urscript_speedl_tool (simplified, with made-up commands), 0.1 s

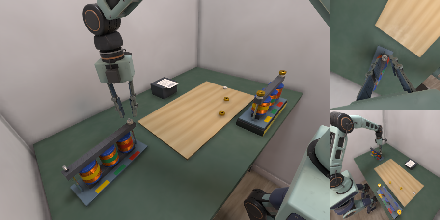R -160 304 449, -1 100 0, 100 1 2, 32. Base. Camera 1276, -5 57 82, 100 9 0

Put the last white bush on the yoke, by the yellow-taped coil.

speedl(in_tool([0.105, 0.132, -0.122, 0.01, 0.00, -0.08]), a=5)
rq_move(195)
set_base([0.000, 0.000, 0.00])
